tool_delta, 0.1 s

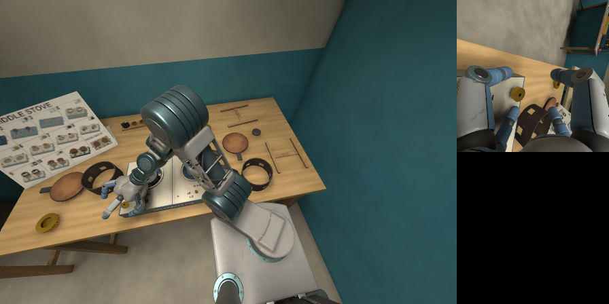R -424 611 182, -67 66 -35, -74 -53 41, 98, tips 0 -61 157, 56 0 158, 0 55 158, -51 0 157. Base. Head -11 55. Camera 706, 0 82 57, 100 0 0

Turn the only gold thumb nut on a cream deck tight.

R510512488504497490524t500488499i509500499m500509499r466500496
